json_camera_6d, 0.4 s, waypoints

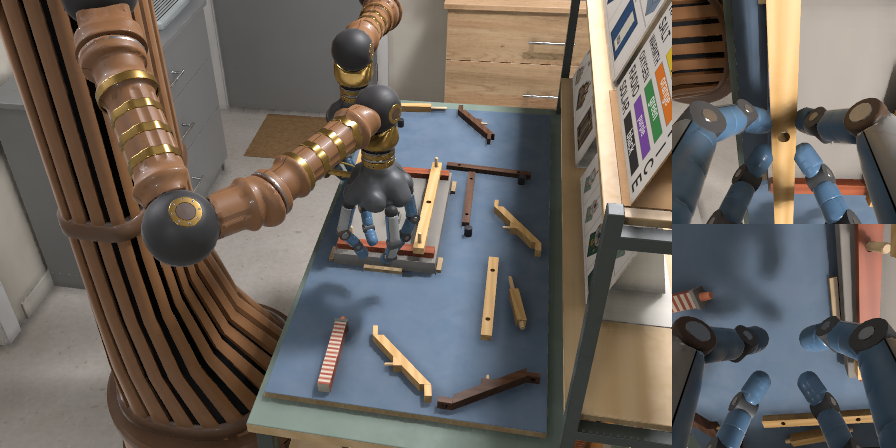R 82 42 1451, 4 85 53, 94 -22 27, 45, tips 0 -32 179, 33 0 179, 0 32 179, -32 0 179. L 49 -115 1650, 6 79 62, 82 -39 41, 31, tips 0 26 178, 25 -1 178, 1 -25 178, -25 1 178. Base. Camera 1052, -5 -79 -61
{"right": {"position": [0.082, 0.042, 1.451], "rotation": [-0.344, -0.486, 0.803, 0.938, -0.216, 0.271], "gripper": 0.045, "thumb": [0.000, -0.032, 0.179], "index": [0.033, 0.000, 0.179], "middle": [0.000, 0.032, 0.179], "ring": [-0.032, 0.000, 0.179]}, "left": {"position": [0.049, -0.115, 1.650], "rotation": [-0.563, -0.483, 0.671, 0.825, -0.386, 0.414], "gripper": 0.031, "thumb": [0.000, 0.026, 0.178], "index": [0.025, -0.001, 0.178], "middle": [0.001, -0.025, 0.178], "ring": [-0.025, 0.001, 0.178]}, "base": [0.000, 0.000, 0.000]}

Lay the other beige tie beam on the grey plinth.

{"right": {"position": [0.049, 0.082, 1.407], "rotation": [0.209, -0.496, 0.843, 0.978, 0.082, -0.194], "gripper": 0.045, "thumb": [0.000, -0.033, 0.179], "index": [0.033, 0.000, 0.179], "middle": [0.000, 0.032, 0.179], "ring": [-0.032, -0.001, 0.178]}, "left": {"position": [0.040, -0.102, 1.646], "rotation": [-0.526, -0.497, 0.690, 0.849, -0.356, 0.390], "gripper": 0.016, "thumb": [0.000, 0.020, 0.175], "index": [0.017, 0.005, 0.174], "middle": [-0.003, -0.019, 0.175], "ring": [-0.019, -0.003, 0.175]}, "base": [0.000, 0.000, 0.000]}
